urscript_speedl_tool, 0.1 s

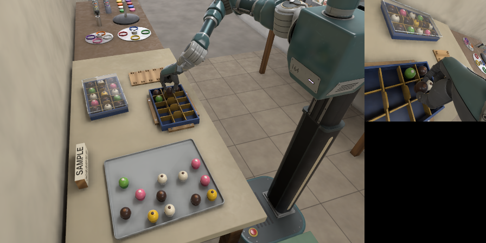R -55 637 898, -3 100 1, -89 -3 45, 14, tips 15 26 124, 15 66 125, 7 45 65, -10 41 58, -21 41 53. Base. Camera 1559, 0 68 73, 100 0 0

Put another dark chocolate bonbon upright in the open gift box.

speedl(in_tool([0.005, -0.001, 0.011, 0.00, 0.00, 0.00]), a=5)
rq_move(255)
set_thumb([0.000, 0.000, 0.000])
set_index([0.000, 0.000, 0.000])
set_middle([0.000, 0.000, 0.000])
set_ring([0.000, 0.000, 0.000])
set_little([0.000, 0.000, 0.000])
set_base([0.000, 0.000, 0.00])
